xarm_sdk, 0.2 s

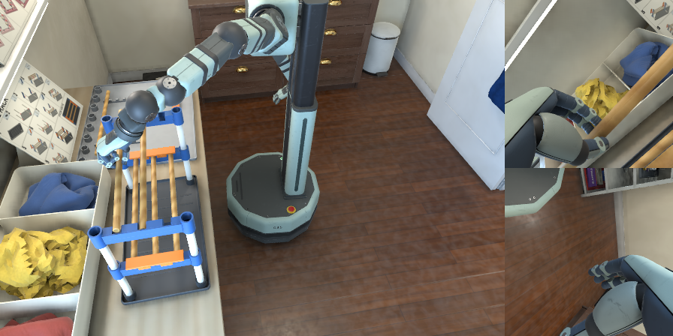R -96 -347 558, -15 -52 -84, 96 12 -25, 81, tips 13 -10 103, 18 89 104, 3 90 105, -11 90 102. L 501 659 1165, 1 -4 -100, -99 -13 0, 11, tips 12 -27 104, 20 -51 105, 5 -51 105, -8 -36 47. Base. Camera 213 1337 1854, -5 -67 -74, -100 8 0
right.set_servo_cartesian([-96.3, -347.0, 557.7, -163.4, 28.9, 105.5])
right.set_gripper_position(850)
right.move_thumb(12.5, -10.4, 103.3)
right.move_index(17.7, 89.0, 104.3)
right.move_middle(3.3, 89.6, 105.3)
right.move_ring(-10.5, 89.9, 102.2)
left.set_servo_cartesian([501.1, 659.5, 1165.0, -180.0, -2.6, -82.7])
left.set_gripper_position(120)
left.move_thumb(12.2, -27.1, 104.3)
left.move_index(19.9, -50.9, 105.2)
left.move_middle(5.3, -51.3, 105.0)
left.move_ring(-8.2, -35.8, 46.7)
base.move(0.0, 0.0, 0.0)

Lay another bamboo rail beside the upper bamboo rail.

right.set_servo_cartesian([-96.2, -347.0, 557.7, -163.5, 28.8, 105.5])
left.set_servo_cartesian([500.5, 662.7, 1156.5, -180.1, -3.3, -82.8])
left.set_gripper_position(0)
left.move_thumb(13.4, -38.2, 100.9)
left.move_index(19.1, -45.8, 103.6)
left.move_middle(4.7, -46.1, 102.4)
left.move_ring(-8.2, -35.9, 46.7)
base.move(0.0, 0.1, 0.0)
